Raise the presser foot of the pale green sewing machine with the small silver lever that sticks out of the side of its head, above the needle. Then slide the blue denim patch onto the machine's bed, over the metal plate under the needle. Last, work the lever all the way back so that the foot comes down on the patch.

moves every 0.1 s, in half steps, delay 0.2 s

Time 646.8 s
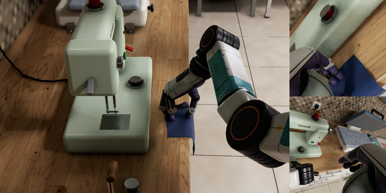C535 R564560465500600500435500576093t515490622i521603619m504605623r487605619l472601598e651543478 L518671478507599486599492494034t515476622i524427623m506427623r492469578l482468570e549623401

L476490497492498511500i500501500
L483496498495500507500
L492498498
L497498499501500502500
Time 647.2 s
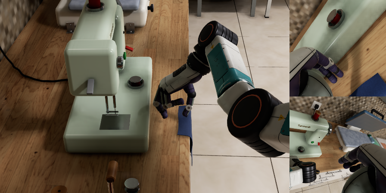C535 R564560465500600500435500576093t515490622i521603619m504605623r487605619l472601598e651543478 L514668477500598480600499496038t515479622i524425623m506426623r492469578l482467570e549619403

hold
hold
hold
hold
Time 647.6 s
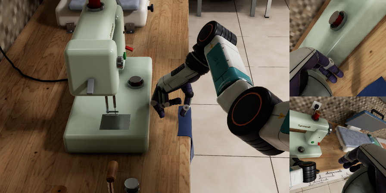C535 R564560465500600500435500576093t515490622i521603619m504605623r487605619l472601598e651543478 L513668477499598479600500496038t515479622i524426623m506426623r492469578l482467570e549620403

hold
hold
hold
hold
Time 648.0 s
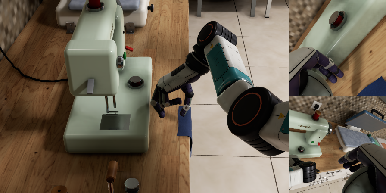C535 R564560465500600500435500576093t515490622i521603619m504605623r487605619l472601598e651543478 L513668477499598479600500496038t515479622i524426623m506426623r492469578l482467570e549620403

hold
hold
hold
hold
